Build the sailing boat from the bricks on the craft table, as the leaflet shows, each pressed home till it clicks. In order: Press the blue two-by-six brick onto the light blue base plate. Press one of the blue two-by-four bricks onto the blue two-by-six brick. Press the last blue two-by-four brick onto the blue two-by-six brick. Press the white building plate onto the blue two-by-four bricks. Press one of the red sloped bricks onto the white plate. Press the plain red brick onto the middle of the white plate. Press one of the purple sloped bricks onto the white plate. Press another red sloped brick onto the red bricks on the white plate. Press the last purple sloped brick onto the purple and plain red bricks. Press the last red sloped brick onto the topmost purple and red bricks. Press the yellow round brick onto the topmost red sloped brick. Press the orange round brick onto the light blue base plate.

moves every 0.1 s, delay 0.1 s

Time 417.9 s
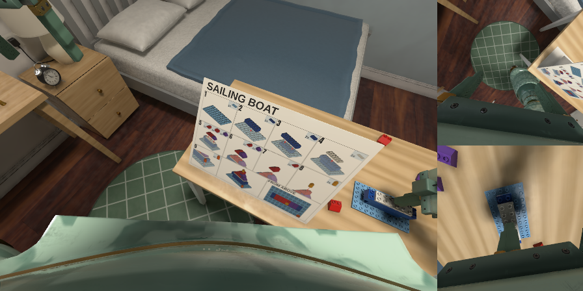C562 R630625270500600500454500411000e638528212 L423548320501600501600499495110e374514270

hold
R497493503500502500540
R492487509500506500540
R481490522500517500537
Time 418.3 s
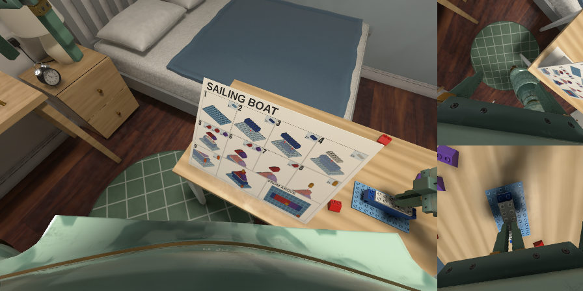C562 R629623271500600500452500412024e637528212 L423548320501600501600499495110e374514270

R472496534500528500500
R467503539500535500500
R466508540500538500500
R467510540500539499500
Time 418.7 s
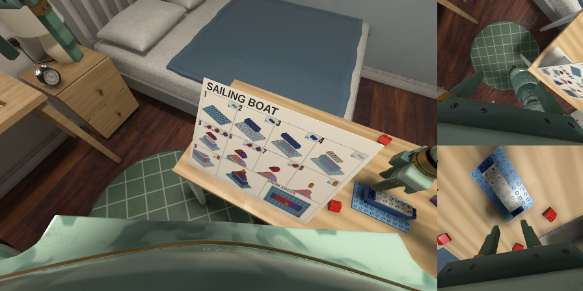C562 R616622286500600500420500441045e639534223 L423548320501600501600499495110e374514270

R467512540500538499500
R467515539501534500500
R470516535501527500500e489519542
R479515525501516500500
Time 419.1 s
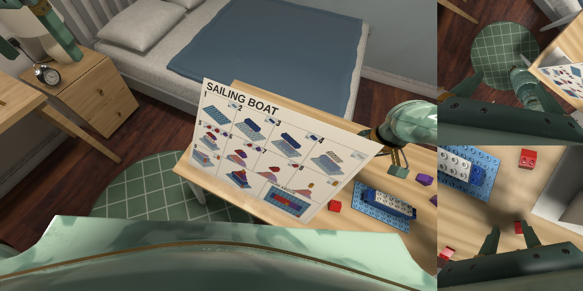C562 R601627303500600499401500490045e637546243 L423548320501600501600499495110e374514270

R488513514501506500500
R495510505
R499506501
R500504500500500500500
